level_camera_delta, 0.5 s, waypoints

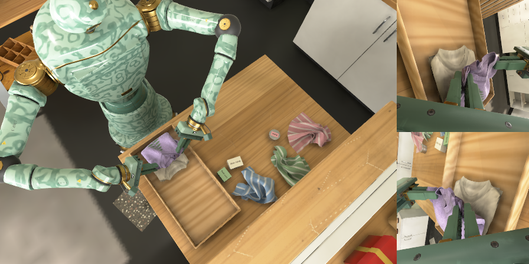R -181 915 187, 72 63 31, -25 64 -72, 7. L -82 921 260, -47 64 -61, -77 -63 -7, 7. Base. Camera 1011, -1 94 34, 100 1 0

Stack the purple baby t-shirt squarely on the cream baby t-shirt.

R500503498500502505499 L502502500504499500499 B500500500
